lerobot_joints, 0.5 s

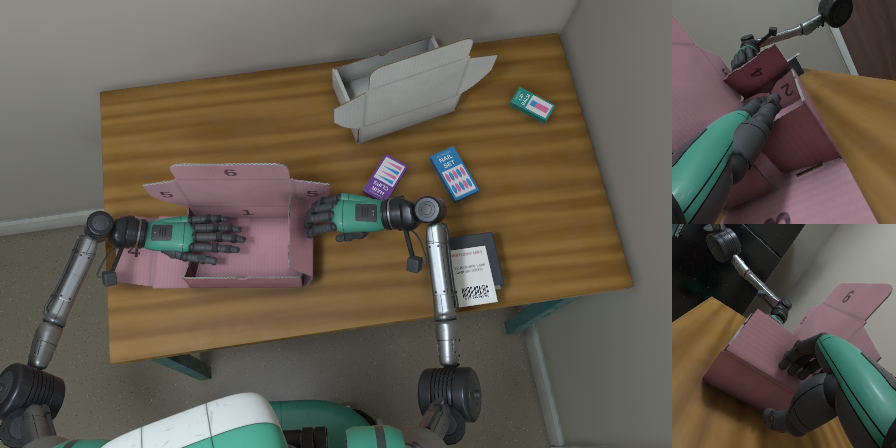R joints 35 28 -10 82 98 -88 -71, 509 -148 891, 2 53 -85, 7 84 53, 52, tips 15 13 125, 21 80 125, 4 80 125, -12 81 122, -28 83 109. L joints 46 35 -43 69 115 -75 -81, 498 107 806, -12 -46 -88, -3 89 -46, 28, tips 50 -106 74, 27 -143 97, 5 -153 102, -18 -145 97, -40 -123 85. Torso joints 238. Base. Camera 127 -153 2111, 31 -1 -95, -4 -100 0
{"right_j1.pos": 34.7, "right_j2.pos": 27.7, "right_j3.pos": -9.7, "right_j4.pos": 82.0, "right_j5.pos": 97.8, "right_j6.pos": -88.0, "right_j7.pos": -71.4, "right_grip.pos": 54, "right_thumb_x.pos": 15.3, "right_thumb_y.pos": 12.9, "right_thumb_z.pos": 124.7, "right_index_x.pos": 21.0, "right_index_y.pos": 79.6, "right_index_z.pos": 125.4, "right_middle_x.pos": 4.2, "right_middle_y.pos": 80.2, "right_middle_z.pos": 125.3, "right_ring_x.pos": -12.3, "right_ring_y.pos": 81.2, "right_ring_z.pos": 121.9, "right_little_x.pos": -27.6, "right_little_y.pos": 82.6, "right_little_z.pos": 109.2, "left_j1.pos": 46.1, "left_j2.pos": 35.2, "left_j3.pos": -43.2, "left_j4.pos": 69.4, "left_j5.pos": 114.9, "left_j6.pos": -75.4, "left_j7.pos": -81.2, "left_grip.pos": 29, "left_thumb_x.pos": 50.3, "left_thumb_y.pos": -105.6, "left_thumb_z.pos": 73.8, "left_index_x.pos": 26.8, "left_index_y.pos": -143.5, "left_index_z.pos": 96.9, "left_middle_x.pos": 4.7, "left_middle_y.pos": -153.2, "left_middle_z.pos": 101.5, "left_ring_x.pos": -17.6, "left_ring_y.pos": -145.1, "left_ring_z.pos": 97.2, "left_little_x.pos": -40.3, "left_little_y.pos": -122.5, "left_little_z.pos": 84.9, "t1.pos": 237.9, "forward.pos": 0.0, "left.pos": 0.0, "turn_left.pos": 0.0}

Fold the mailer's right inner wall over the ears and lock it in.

{"right_j1.pos": 36.4, "right_j2.pos": 23.5, "right_j3.pos": -15.6, "right_j4.pos": 84.9, "right_j5.pos": 91.2, "right_j6.pos": -82.7, "right_j7.pos": -66.4, "right_grip.pos": 55, "right_thumb_x.pos": 15.1, "right_thumb_y.pos": 12.4, "right_thumb_z.pos": 124.5, "right_index_x.pos": 21.1, "right_index_y.pos": 80.7, "right_index_z.pos": 125.5, "right_middle_x.pos": 4.2, "right_middle_y.pos": 80.4, "right_middle_z.pos": 125.3, "right_ring_x.pos": -12.3, "right_ring_y.pos": 81.4, "right_ring_z.pos": 122.0, "right_little_x.pos": -27.5, "right_little_y.pos": 82.4, "right_little_z.pos": 109.1, "left_j1.pos": 46.0, "left_j2.pos": 33.7, "left_j3.pos": -43.6, "left_j4.pos": 65.9, "left_j5.pos": 115.0, "left_j6.pos": -76.3, "left_j7.pos": -82.8, "left_grip.pos": 29, "left_thumb_x.pos": 50.9, "left_thumb_y.pos": -104.1, "left_thumb_z.pos": 76.0, "left_index_x.pos": 26.8, "left_index_y.pos": -143.3, "left_index_z.pos": 97.1, "left_middle_x.pos": 4.8, "left_middle_y.pos": -153.2, "left_middle_z.pos": 101.5, "left_ring_x.pos": -17.6, "left_ring_y.pos": -145.1, "left_ring_z.pos": 97.2, "left_little_x.pos": -40.3, "left_little_y.pos": -122.4, "left_little_z.pos": 85.4, "t1.pos": 237.0, "forward.pos": 0.1, "left.pos": 0.0, "turn_left.pos": 0.0}
